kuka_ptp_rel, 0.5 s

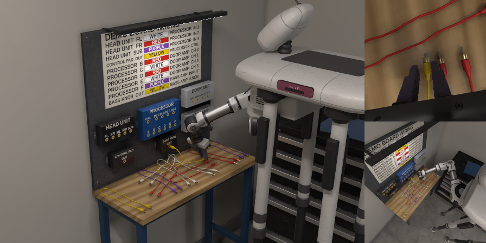R joints 58 92 -116 105 -112 83 -39, 703 -166 31, 1 -42 -91, -100 -3 0, 20. Torso joints 672. Camera -781 1483 1117, 65 -66 -38, -71 -71 0

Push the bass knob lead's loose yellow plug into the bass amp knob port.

PTP_REL {A1 -0.80, A2 -1.18, A3 -1.74, A4 -1.36, A5 -1.14, A6 -1.40, A7 0.43}
